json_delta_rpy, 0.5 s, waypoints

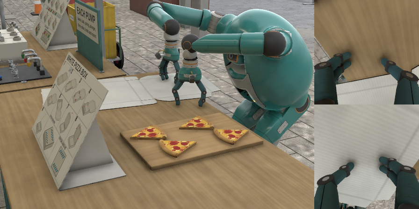R 461 -47 20, 1 0 -100, 23 -97 0, 59, tips 0 -39 146, 12 37 147, -12 38 147. L 522 236 17, 0 0 -100, 90 -44 0, 71, tips 0 43 146, 12 -44 147, -12 -45 147. Base. Camera 1321 1634 647, -40 -84 -37, -90 43 0

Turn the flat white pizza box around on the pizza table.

{"right": {"position": {"x": 36.2, "y": -17.1, "z": 20.0}, "rotation": {"roll": 0.3, "pitch": 0.2, "yaw": 0.1}, "grip": 1.00, "thumb": {"thumb_x": 0.0, "thumb_y": -37.4, "thumb_z": -0.9}, "index": {"index_x": 0.0, "index_y": 36.0, "index_z": 0.0}, "middle": {"middle_x": 0.0, "middle_y": 35.7, "middle_z": -0.6}}, "left": {"position": {"x": 9.3, "y": -15.4, "z": 25.0}, "rotation": {"roll": -0.2, "pitch": -0.4, "yaw": 0.0}, "grip": 1.00, "thumb": {"thumb_x": 0.0, "thumb_y": 30.8, "thumb_z": 0.4}, "index": {"index_x": 0.0, "index_y": -29.7, "index_z": -0.5}, "middle": {"middle_x": 0.0, "middle_y": -28.6, "middle_z": -0.1}}, "base": {"forward": -0.2, "left": -0.1, "turn_left": 0.0}}
